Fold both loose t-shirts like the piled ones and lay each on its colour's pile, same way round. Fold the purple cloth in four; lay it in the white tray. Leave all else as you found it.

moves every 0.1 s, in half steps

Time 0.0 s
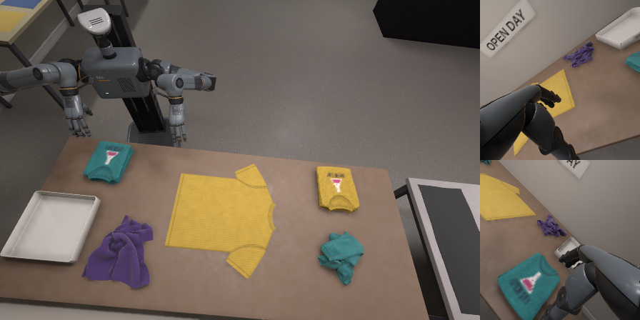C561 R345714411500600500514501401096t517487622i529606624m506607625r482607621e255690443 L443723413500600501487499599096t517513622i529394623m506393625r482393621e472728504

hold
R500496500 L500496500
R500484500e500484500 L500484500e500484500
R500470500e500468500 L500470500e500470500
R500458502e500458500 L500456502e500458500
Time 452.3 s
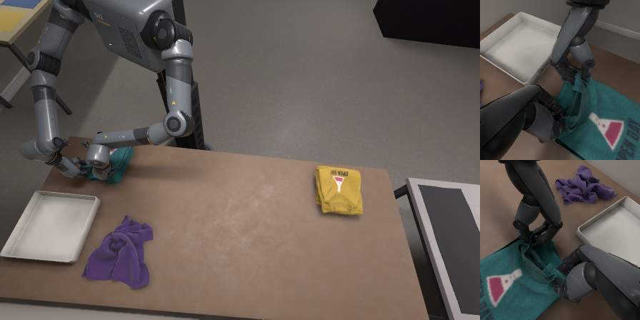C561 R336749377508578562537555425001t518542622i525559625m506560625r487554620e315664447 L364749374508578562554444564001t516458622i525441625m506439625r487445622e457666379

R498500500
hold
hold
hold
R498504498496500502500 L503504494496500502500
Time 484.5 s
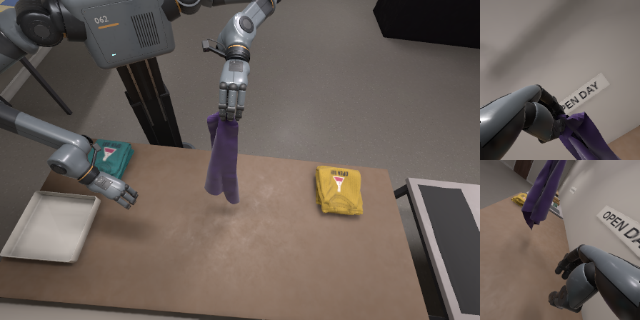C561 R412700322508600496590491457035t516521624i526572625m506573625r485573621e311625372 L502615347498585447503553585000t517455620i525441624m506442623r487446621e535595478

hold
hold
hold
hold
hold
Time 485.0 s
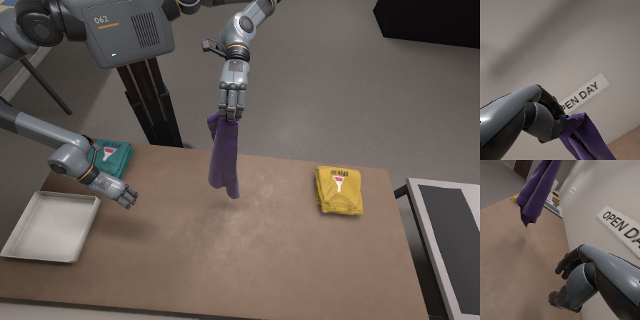C561 R412700322508600496590491457035t516521624i526572625m506573625r485573621e311625372 L502615347498585447503553585000t517455620i525441624m506442623r487446621e535595478

hold
hold
hold
hold
hold
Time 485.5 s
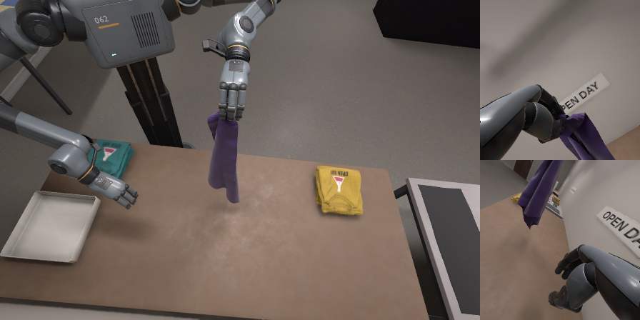C561 R412700322508600496590491457035t516521624i526572625m506573625r485573621e311625372 L502615347498585447503553585000t517455620i525441624m506442623r487446621e535595478

hold
hold
hold
hold
hold
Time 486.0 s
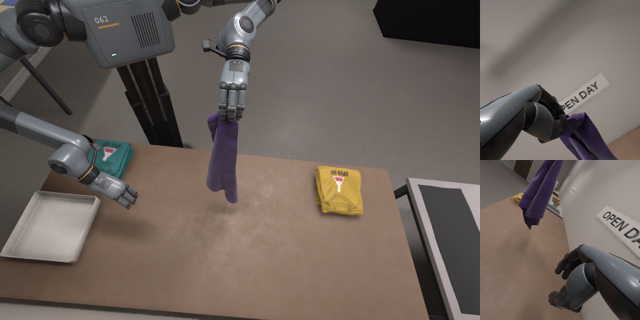C561 R412700322508600496590491457035t516521624i526572625m506573625r485573621e311625372 L502615347498585447503553585000t517455620i525441624m506442623r487446621e535595478

hold
hold
hold
hold
hold
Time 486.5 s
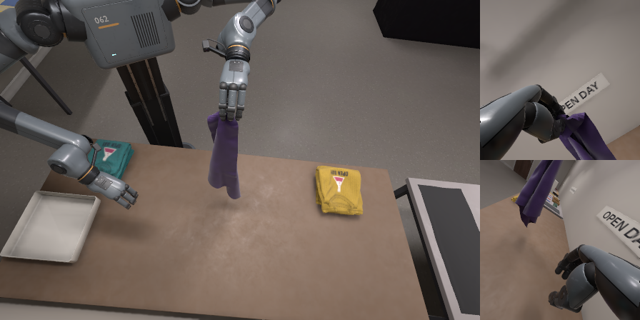C561 R412700322508600496590491457035t516521624i526572625m506573625r485573621e311625372 L502615347498585447503553585000t517455620i525441624m506442623r487446621e535595478

hold
hold
hold
hold
hold
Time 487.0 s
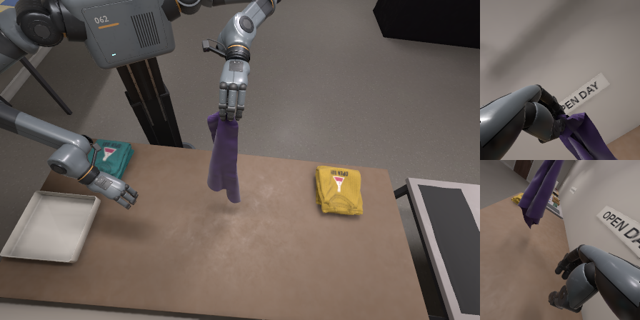C561 R412700322508600496590491457035t516521624i526572625m506573625r485573621e311625372 L502615347498585447503553585000t517455620i525441624m506442623r487446621e535595478

hold
hold
hold
hold
hold
